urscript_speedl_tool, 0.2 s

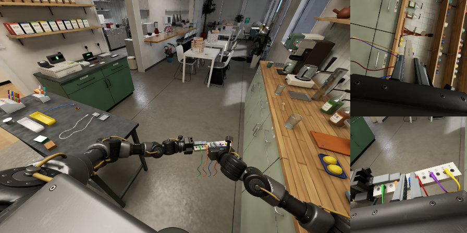R 208 557 402, -6 50 86, 100 0 7, 9. L 171 599 429, 100 0 8, 0 -100 0, 19. Head 24 41. Camera 726, 0 66 75, 100 0 0

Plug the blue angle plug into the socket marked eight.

speedl(in_tool([-0.039, 0.001, 0.020, -0.02, 0.00, 0.01]), a=5) # right
rq_move(233) # right
speedl(in_tool([0.000, 0.000, 0.000, 0.00, 0.00, 0.00]), a=5) # left
rq_move(255) # left
set_head([0.00, 0.00])
